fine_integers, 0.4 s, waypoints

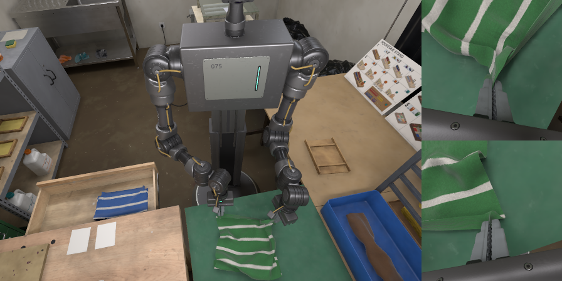R 390 -65 868, 24 0 -97, 0 -100 0, 3. L 437 173 889, 4 -15 -99, -96 -27 0, 3. Base. Camera 784 -81 1864, -63 -1 -77, 2 100 -4
38982,-6478,86761,-31150,2,-3768,337,43664,17349,88927,24244,-18398,1876,271,0,0,0

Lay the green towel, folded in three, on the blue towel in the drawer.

38977,-6551,86727,-31186,12,-3754,550,43811,18412,89002,24274,-18413,1855,0,1,1,0
